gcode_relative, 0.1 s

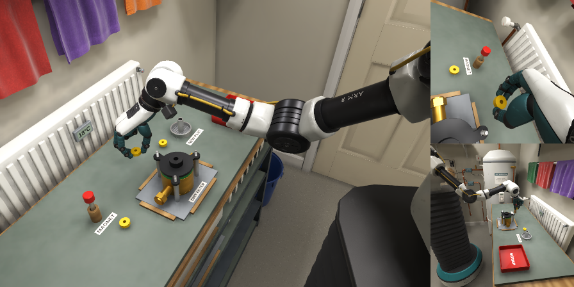R 576 -385 149, -1 1 -100, 92 38 -1, 20, tips 15 30 124, 23 65 125, 6 65 125, -10 43 56, -22 42 51. Base. Camera 336 233 756, 3 -74 -67, -100 -6 2

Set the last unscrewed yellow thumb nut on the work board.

G91 G1 X14.2 Y7.5 Z-10.6 A0.2 B0.0 C-7.8 S4.9
M100 (thumb) 0.0 3.1 -2.1
M100 (index) -0.1 -1.9 -0.9
M100 (middle) 0.1 -2.5 -1.0
